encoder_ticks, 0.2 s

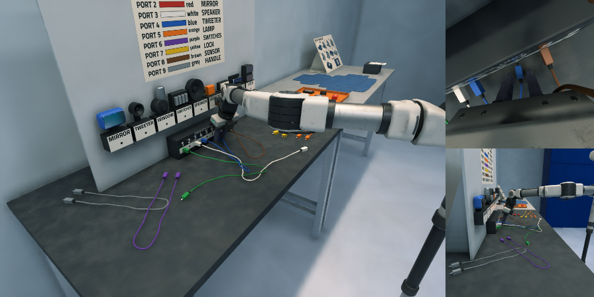R joints -4 91 99 62 -85 -62 -27, 889 -343 24, 31 -21 -93, -56 -83 0, 27. Torso joints 646. Base. Camera 572 601 497, 27 -84 -47, -96 -29 -4
2006,3083,3179,2756,1076,1339,1738,27,646,0,0,2048

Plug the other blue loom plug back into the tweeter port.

2006,3084,3179,2757,1076,1339,1738,0,646,0,0,2048
